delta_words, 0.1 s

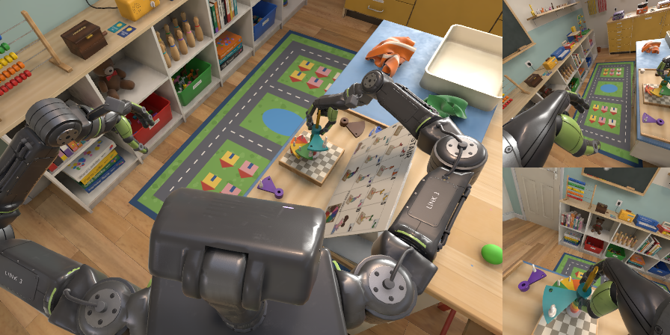R 159 775 639, -25 93 -26, -77 -3 64, 22, tips 14 27 124, 24 64 125, 6 65 125, -10 43 56, -22 42 51. L -284 566 464, 34 94 3, 6 1 -100, 63, tips 15 -8 125, 24 -86 126, 6 -86 125, -10 -40 66, -21 -39 59. Base. Camera 1713, -5 84 54, 100 6 0

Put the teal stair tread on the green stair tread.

R down 2 away 1 ccw 2 close 15t501511498i499494498m500495498r500500500l500500500 L right 0 open 1t500501500i500500500m500500500r500500500l500500500 B500500500
